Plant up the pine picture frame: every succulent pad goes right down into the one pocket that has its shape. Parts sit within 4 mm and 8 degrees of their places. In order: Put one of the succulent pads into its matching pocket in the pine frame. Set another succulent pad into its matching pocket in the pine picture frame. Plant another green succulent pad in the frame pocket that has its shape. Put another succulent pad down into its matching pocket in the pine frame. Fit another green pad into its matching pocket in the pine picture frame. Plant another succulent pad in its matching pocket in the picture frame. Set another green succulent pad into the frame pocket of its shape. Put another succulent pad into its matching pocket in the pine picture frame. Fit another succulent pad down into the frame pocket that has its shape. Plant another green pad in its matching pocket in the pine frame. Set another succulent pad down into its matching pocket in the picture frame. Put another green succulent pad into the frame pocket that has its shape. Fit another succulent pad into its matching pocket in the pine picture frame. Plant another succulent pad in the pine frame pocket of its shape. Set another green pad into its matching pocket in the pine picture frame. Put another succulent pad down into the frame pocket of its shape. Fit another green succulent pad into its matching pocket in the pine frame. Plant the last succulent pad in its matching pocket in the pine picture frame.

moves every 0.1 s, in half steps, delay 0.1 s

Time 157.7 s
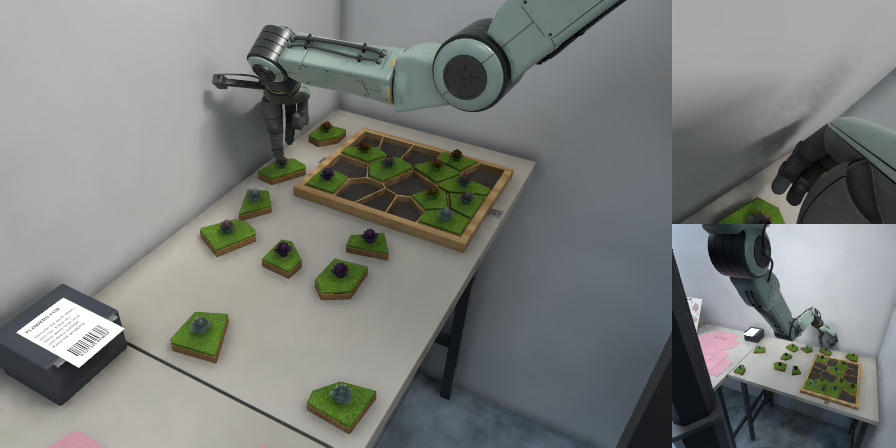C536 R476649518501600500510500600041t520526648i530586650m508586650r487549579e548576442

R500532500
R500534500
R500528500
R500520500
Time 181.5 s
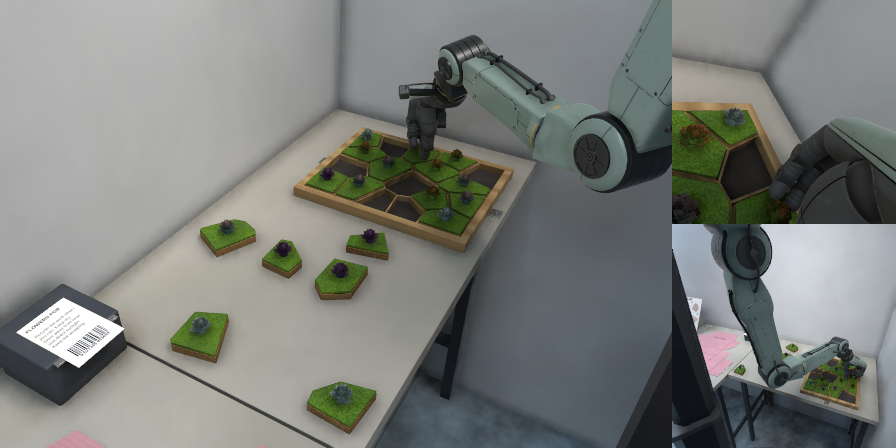C536 R547656531500600500486500599026t519534649i531579650m509579650r487551570e593596424

hold
Rt500504499i500499499m500498499
Rt500501500i500499500m500499500
Rt500499500i500501500m500501500
hold
Rt500499500i500501500m500501500
Rt500499500i500502500m500501500
Rt500495500i500504500m500504500
Rt500493500i500505500m500506500r500499504
Rt500493500m500504500r500499506
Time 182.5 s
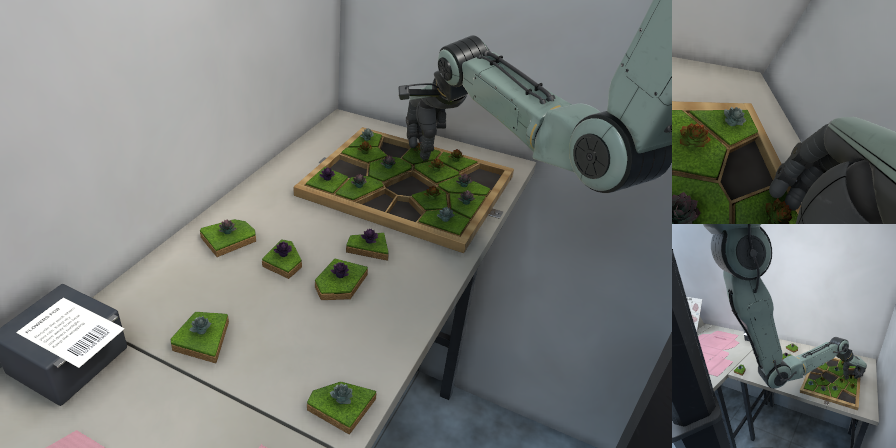C536 R547656531500600500486500599037t519528649i531584650m509584650r487550571e593596424

Rt501498500r500499506
Rr500499505
Rr500499504
R500496500t500501500
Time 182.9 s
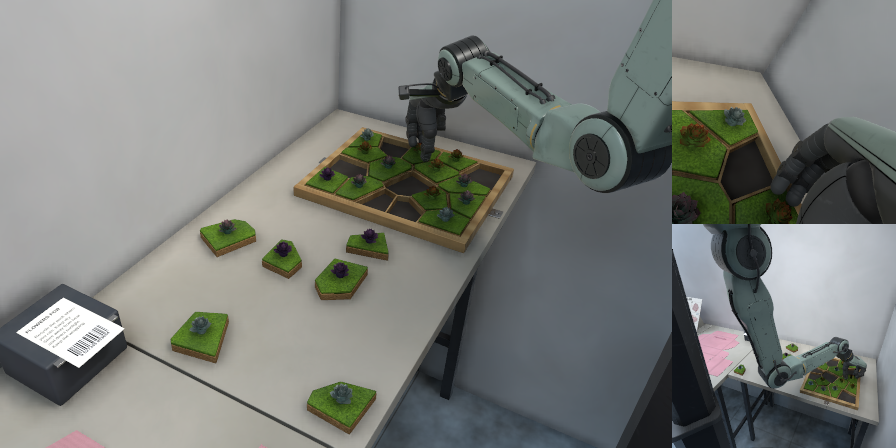C536 R547656531500600500486500599041t520526649i531586650m509585650r487549578e593596424

R500488500
R500476500
R501462498
R495458496500496500500
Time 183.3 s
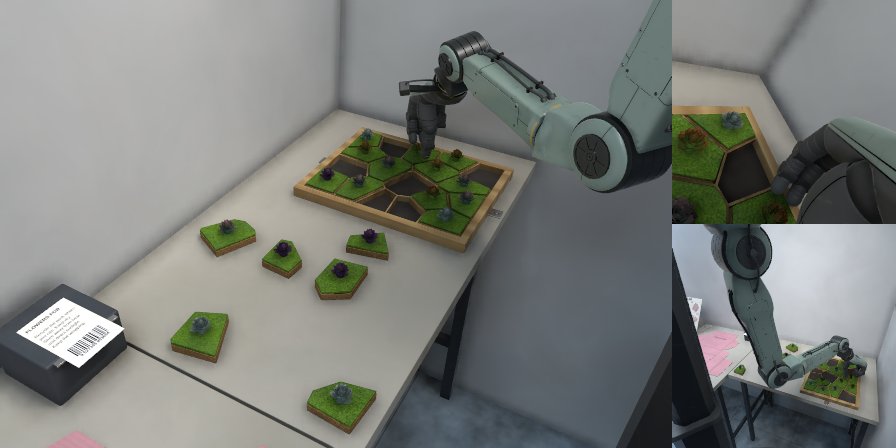C536 R547652531500600500487500599040t520527649i531586650m509585650r487549579e593596424

R482466489500488500500
R466478475500476500500
R443490458498460499500
R421498441498446499500
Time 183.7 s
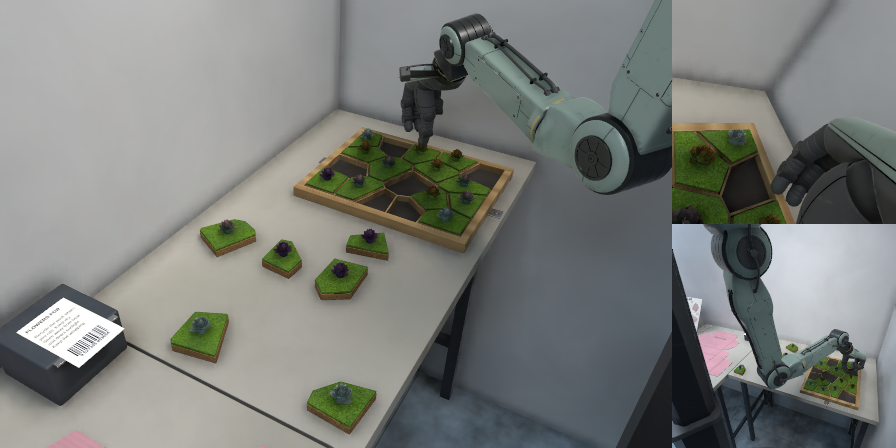C536 R542645527500600501473500596040t520527649i531586650m509585650r487549579e593596422

R404502428499434502500
R396502421499428502500
R392500420499426502500
R390500420498424501500
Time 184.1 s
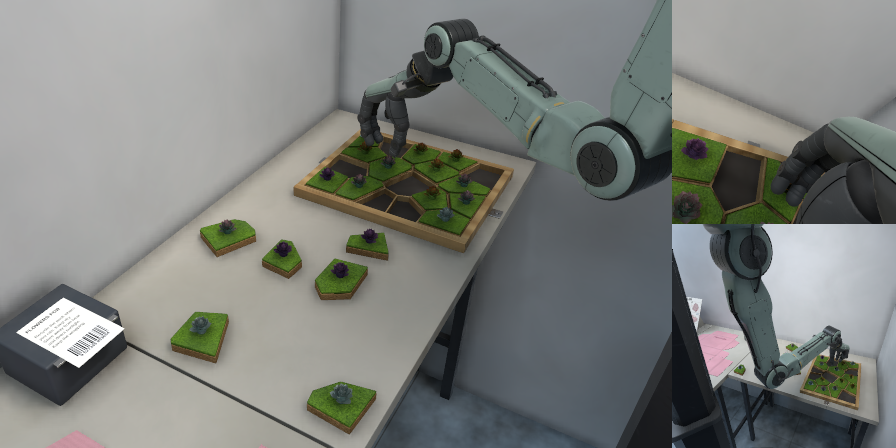C536 R517645509501600501425500566040t520527649i531586650m509585650r487549579e591596421

R391502418498424501500
R390500420498424501500
R390500420498424501500
R390500420498424501500
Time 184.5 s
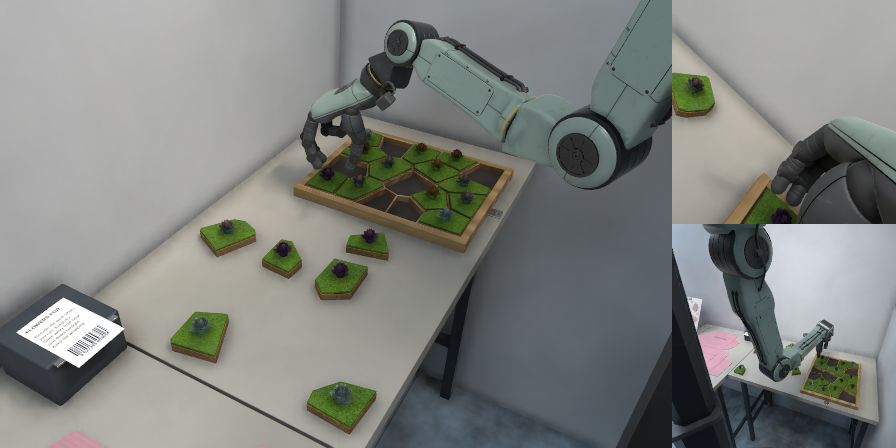C536 R493645491501600501401501513040t520527649i531586650m509585650r487549579e582594428

R390500420498424501500
R395500423498428501500
R406502431498434501500
R415504435498440501500
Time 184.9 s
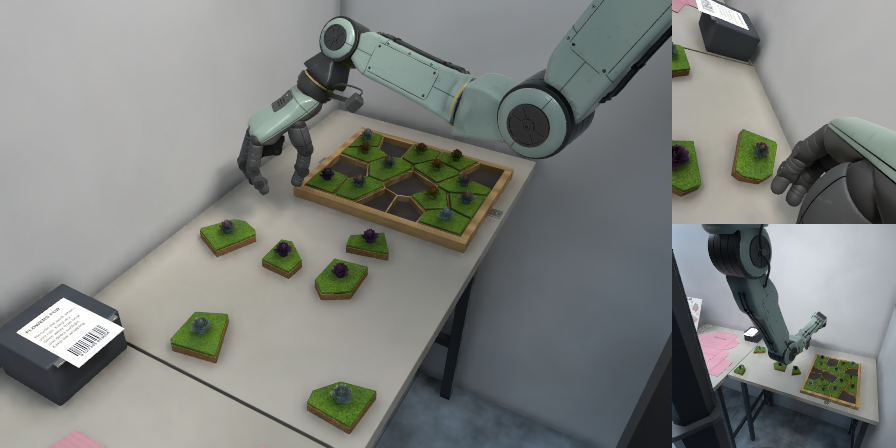C536 R473646476501600501406501465040t520527649i531586650m509585650r487549579e563586437

R426508445498450501500
R442514458498460501500
R464512473498474501500
R483508487499488502500
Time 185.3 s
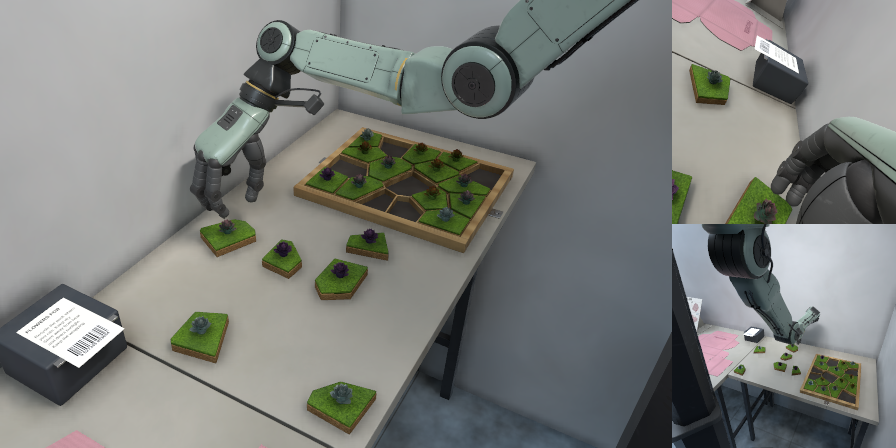C536 R458648464501600500425501433040t520527649i531586650m509585650r487549579e547575442

R495504494
hold
R500500500
hold
